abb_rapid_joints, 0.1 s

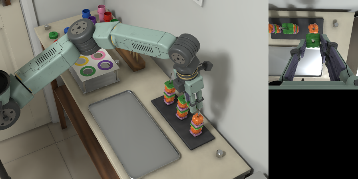R joints -24 111 83 74 84 96 -64, 836 -150 204, 23 5 -97, 21 -98 0, 34. Torso joints 605. Base. Camera 421 -857 1049, 21 68 -70, 95 -30 -1
MoveAbsJ [-23.5,110.9,82.6,74.2,84.0,96.4,-63.9], vmax, fine, tool0;
g_MoveTo 33.9;
Set_torso [604.8];
Set_base [0.0,0.0,0.0];

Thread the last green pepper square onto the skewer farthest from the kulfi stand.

MoveAbsJ [-23.1,111.2,82.9,73.4,84.4,96.2,-63.3], vmax, fine, tool0;
g_MoveTo 31.4;
Set_base [0.0,0.1,0.0];
